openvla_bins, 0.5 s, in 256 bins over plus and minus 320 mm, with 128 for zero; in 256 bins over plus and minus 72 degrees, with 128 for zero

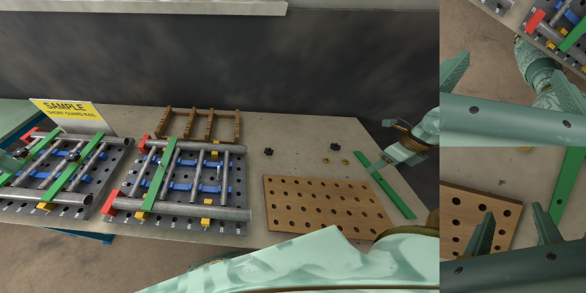R 550 72 515, -1 63 78, 92 -30 25, 50. L -393 42 223, 1 63 77, 97 -21 16, 110. Base. Head -15 51. Camera 525, 0 -63 -77

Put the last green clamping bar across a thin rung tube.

164 135 136 128 149 153 115 128 128 128 128 128 128 255 128 128 128 128 128
